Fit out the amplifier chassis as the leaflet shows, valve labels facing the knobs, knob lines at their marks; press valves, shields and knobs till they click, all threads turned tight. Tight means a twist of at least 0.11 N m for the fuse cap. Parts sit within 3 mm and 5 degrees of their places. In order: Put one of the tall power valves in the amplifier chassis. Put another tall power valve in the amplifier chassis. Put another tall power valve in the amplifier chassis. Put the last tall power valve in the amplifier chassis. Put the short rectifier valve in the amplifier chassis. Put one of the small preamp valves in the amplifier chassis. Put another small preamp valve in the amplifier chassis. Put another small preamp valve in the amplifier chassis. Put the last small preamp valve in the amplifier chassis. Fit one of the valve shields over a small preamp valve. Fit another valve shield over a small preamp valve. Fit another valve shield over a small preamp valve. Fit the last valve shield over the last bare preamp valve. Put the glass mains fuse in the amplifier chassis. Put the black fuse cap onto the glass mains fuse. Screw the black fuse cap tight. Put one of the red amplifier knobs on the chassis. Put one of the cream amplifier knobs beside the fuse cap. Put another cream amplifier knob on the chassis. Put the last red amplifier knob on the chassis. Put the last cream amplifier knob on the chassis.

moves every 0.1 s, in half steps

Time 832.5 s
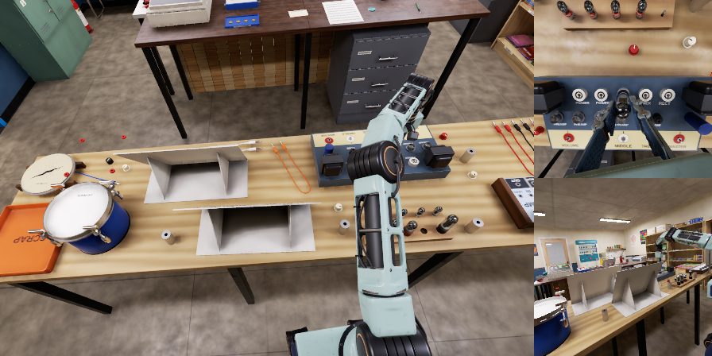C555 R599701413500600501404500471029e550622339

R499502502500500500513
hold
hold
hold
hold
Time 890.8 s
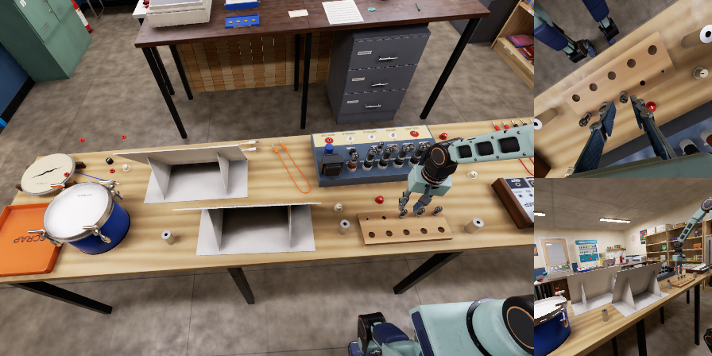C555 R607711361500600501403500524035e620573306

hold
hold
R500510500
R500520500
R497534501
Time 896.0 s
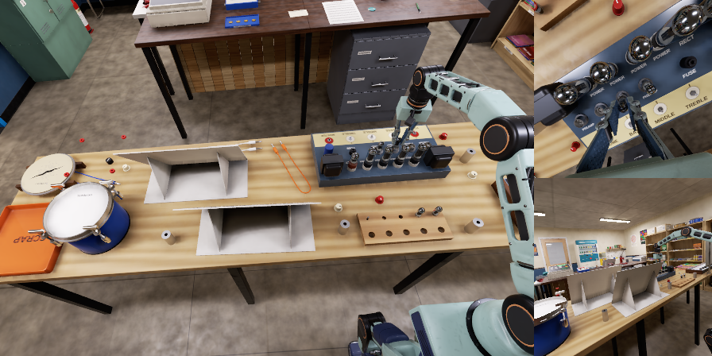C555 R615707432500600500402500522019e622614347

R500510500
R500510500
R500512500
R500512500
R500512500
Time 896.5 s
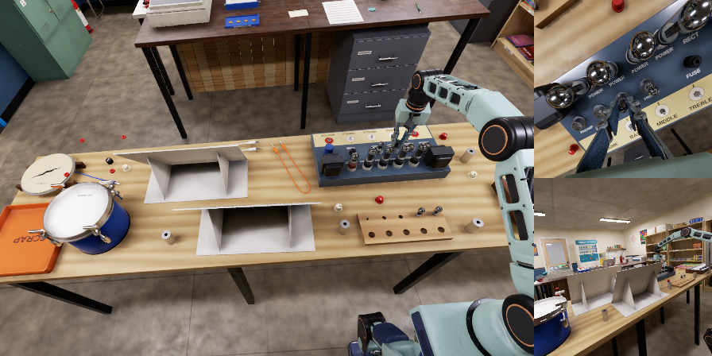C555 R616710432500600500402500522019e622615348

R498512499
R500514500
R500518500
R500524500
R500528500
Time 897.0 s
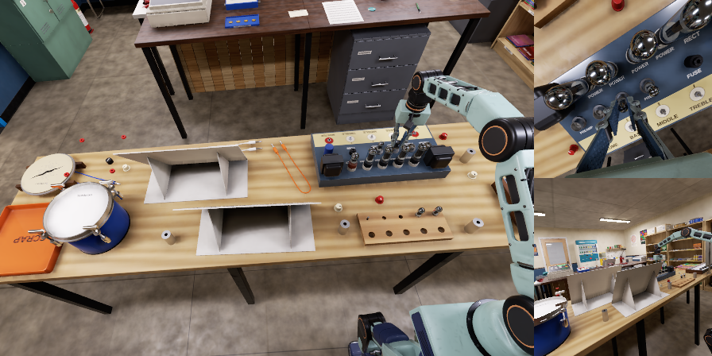C555 R616711432500600501402500522019e622615348

R500534500
R499504502
hold
hold
hold
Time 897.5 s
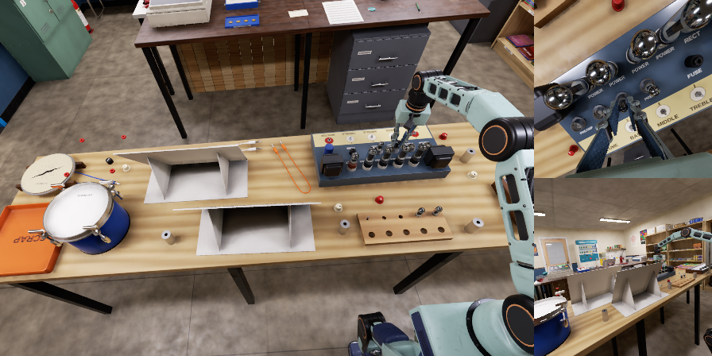C555 R616711432500600500402500522019e622615348

hold
hold
R497502501500500500513
R498502499
hold
hold
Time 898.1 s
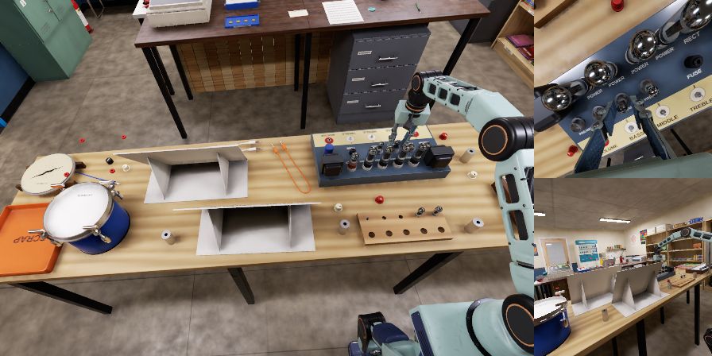C555 R615711432500600500402500522032e622615348

hold
hold
R500484500
R500464500500504500500
R501436498500520500500
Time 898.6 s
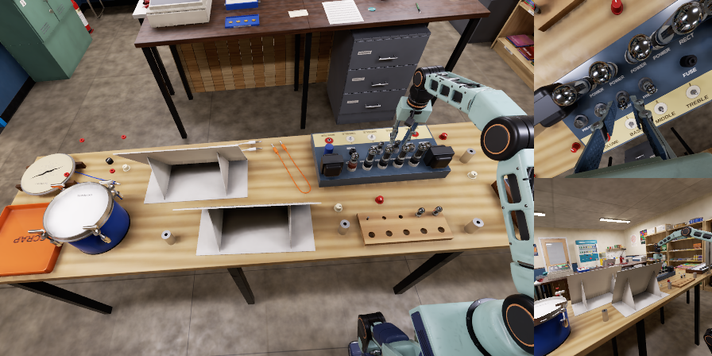C555 R615706431500600500403500525032e622614347

R501416494500540500500
R502418486500562500500
R506434478499576502500
R508452475499580502500
R508462470500582500503
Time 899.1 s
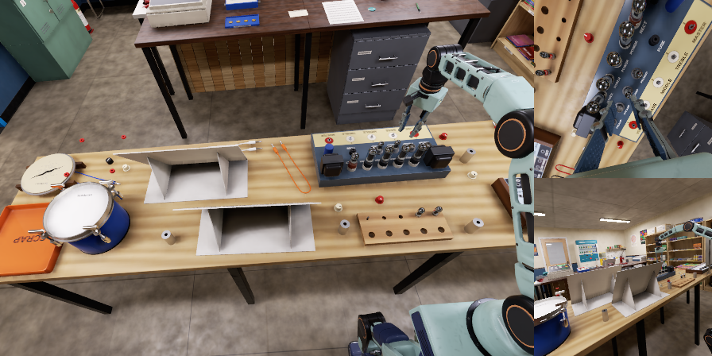C555 R617688427500600500437500578032e620603341

R507474466500582500500
R511480463500582500500
R513488460499584502500e482462467
R512492457499584502500
R511498454500582500500
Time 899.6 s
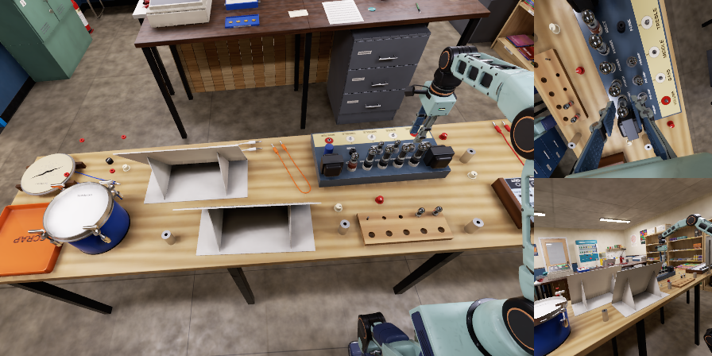C555 R620684416500600500510500599035e616592332

R513502455500584500500
R513504453500584500500
R513506455499582502500
R513508455499582502500
R513510453500584500500
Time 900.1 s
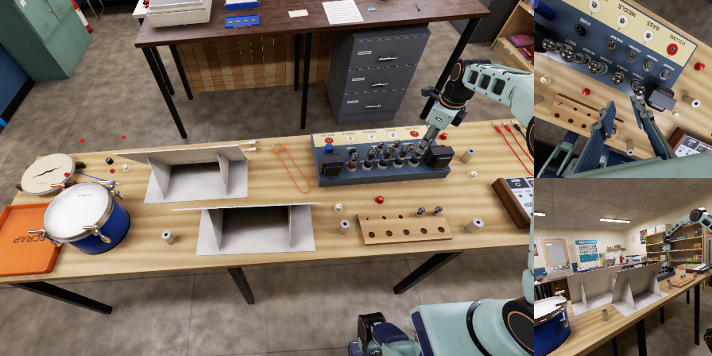C555 R623685403500600500578500563035e613584322

R513512453500584500500
R513514455499584502500e479488474
R514516456499584502500
R512518457500584500500
R514518458500582500500
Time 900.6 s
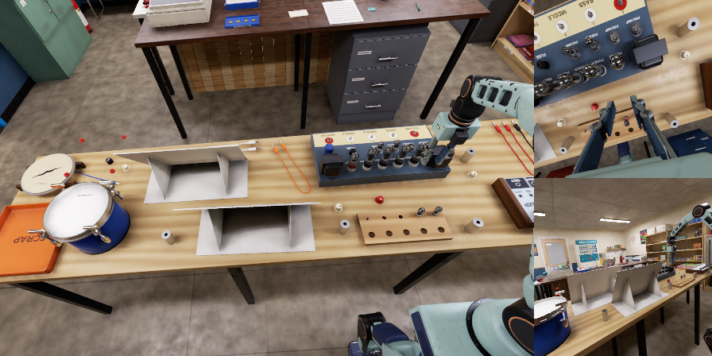C555 R627689391500600501599500489035e609580315

R514520458500584500500
R513522460499582502500
R513522460499582502500
R515522460500584500500
R514524462500582500500e477500491
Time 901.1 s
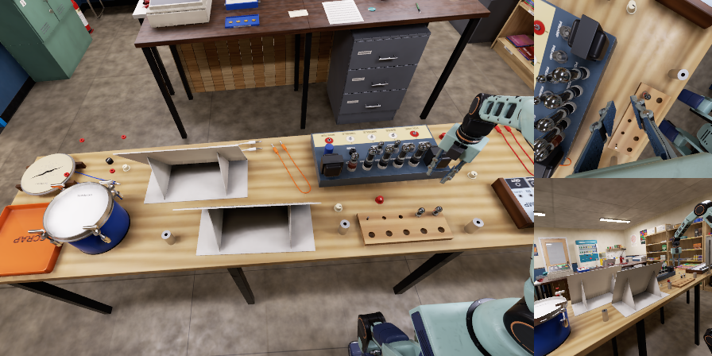C555 R630695380500600500562500422035e605578310

R514526462500582500500e476502495
R513526464500582500500e478504496
R513526464500584500500e479506499
R511526463499584502500e476508500
R512526466500582500500
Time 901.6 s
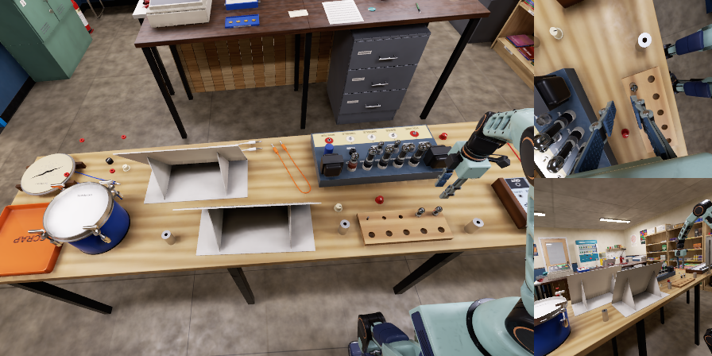C555 R634703370500600500489500401035e599579309

R511530468500582500500
R510530469500582500500
R510530469500582500500
R506526474500572500500
R504524482500558500500
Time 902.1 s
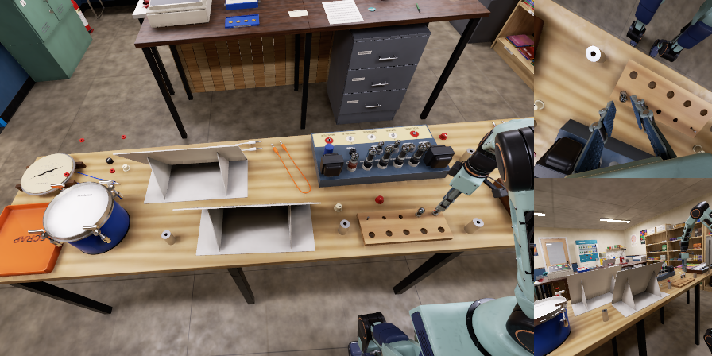C555 R636710362500600500425500433035e592583311

R503514490500532500500
R502504496500510500500
hold
hold
hold
R496510503
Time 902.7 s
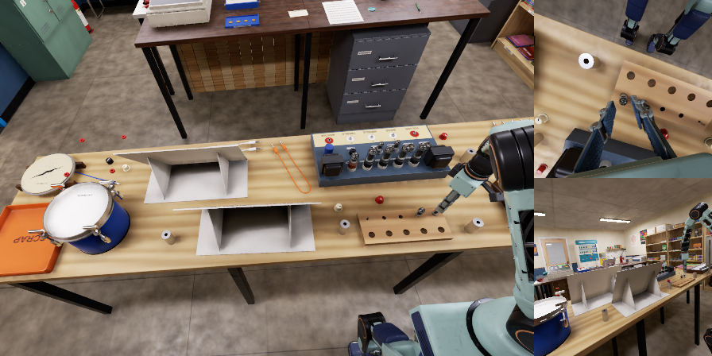C555 R637711362500600500420500441035e591584312

R496520505
R497534505
R499542502
R499538502
R500526500
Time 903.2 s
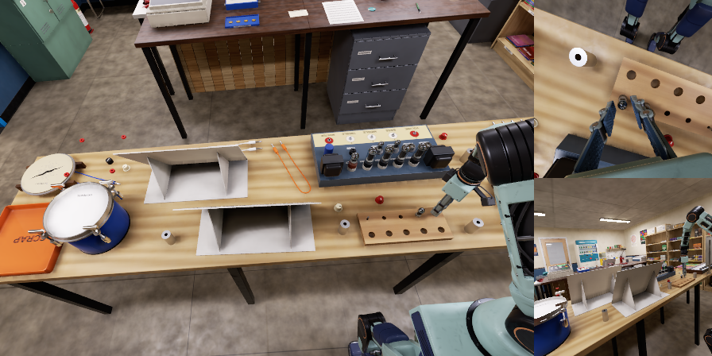C555 R636720363500600499420500440035e591588318

R500512500
hold
hold
R500500500500500500476
hold
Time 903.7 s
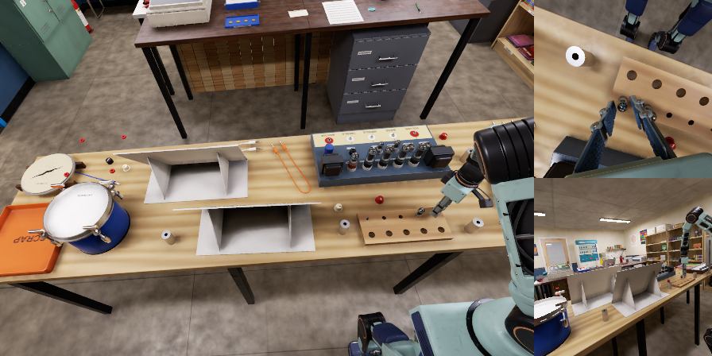C555 R636721363500600500420500440029e591589319

hold
hold
hold
hold
hold
hold
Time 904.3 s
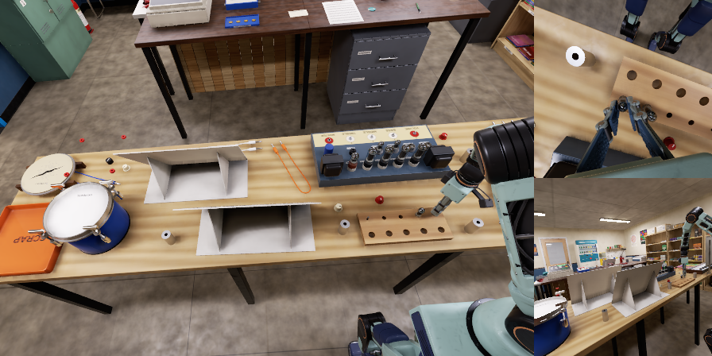C555 R636721363500600500420500440019e591589319

R500484500
R501464503
R502442514500502500500
R502426532500504500500e490488475
R505424558500506500500
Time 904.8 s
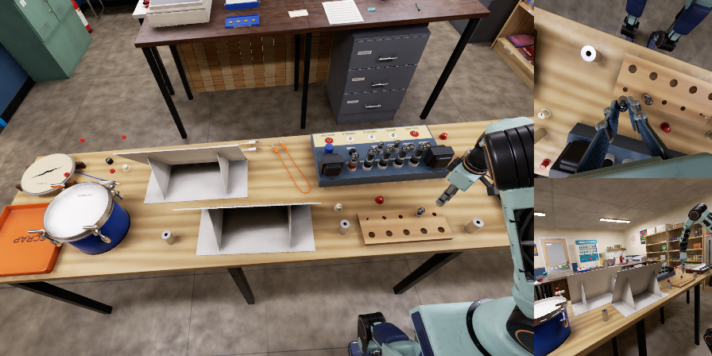C555 R636708368500600500419500442019e590585314

R508434577498508499500
R511442589498510499500
R511446592500512500500
R512448595502512501500
R512454595502512501500
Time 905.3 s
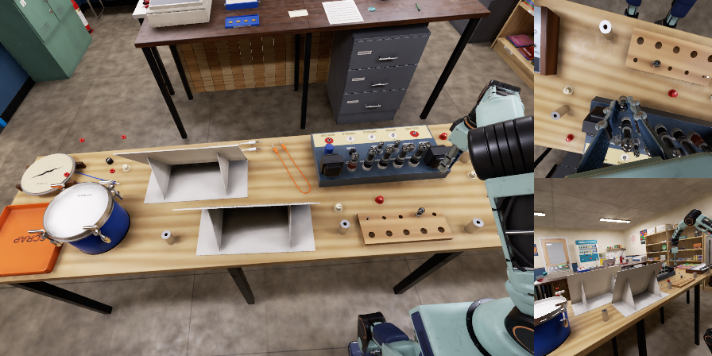C555 R639692392500600499413500450019e591592322

R509460597502514501500
R505466600502516501500
R499474604503516499500
R490488604503516499500
R476516597504516502500
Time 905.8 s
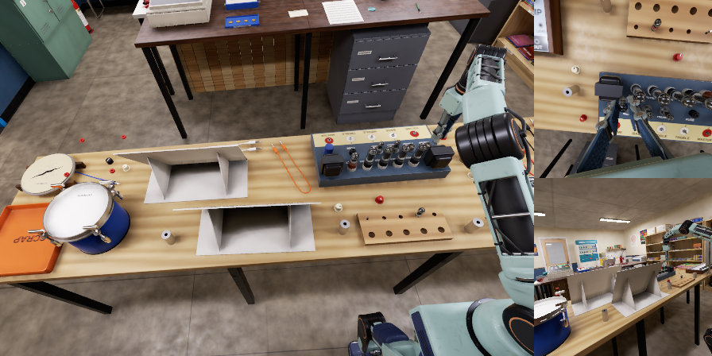C555 R639685419501600499407500464019e600606339

R469544587504514502500
R467570564504510502500
R470582543504506502500e500562529
R480568524
R490544511
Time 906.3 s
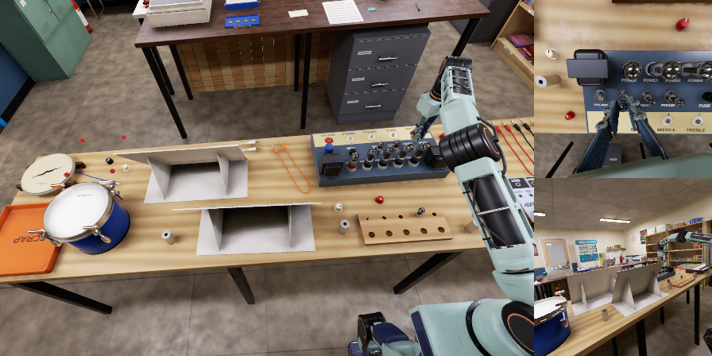C555 R632702432500600500405500470019e604623349

R496520505
R497508501
hold
hold
hold
R500502500
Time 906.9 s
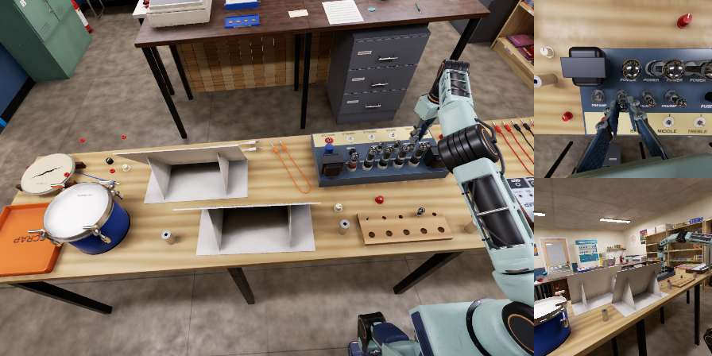C555 R632704432500600500405500470019e604624349

R502506501
R501512503
R501512503500502500500
R499512502
R500510500
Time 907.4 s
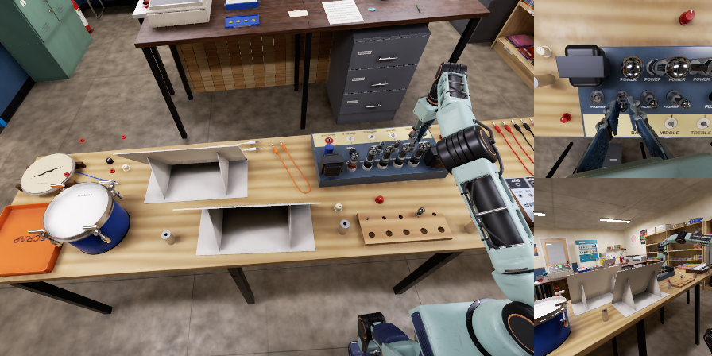C555 R632707433500600500404500471019e604626350

R500512500
R500510500
R500510500
R498512499
R498512499
